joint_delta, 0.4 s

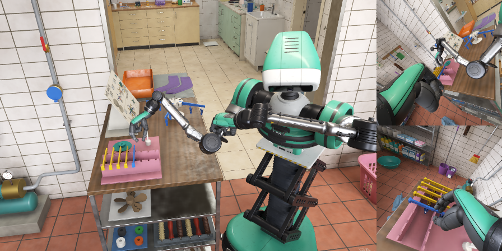R joints 66 -1 51 105 -20 -104 -14, 519 -503 148, 22 26 -94, 75 -66 -1, 14, tips 15 32 124, 24 61 125, 6 61 125, -10 40 66, -21 39 59. L joints -50 145 82 97 147 -46 -39, 453 -79 305, 0 -36 -93, -2 93 -36, 0, tips 21 -44 80, 17 -48 124, 6 -44 74, -10 -40 66, -22 -39 60. Torso joints 190. Base. Camera 1230 525 907, -62 -61 -49, -69 72 -4

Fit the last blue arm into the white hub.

R482500467415536573550501t500500500i500499500m500500500r500500499l500501499 L500500500500500500500500t500500500i500499500m500501500r500500500l500500500 B500500500
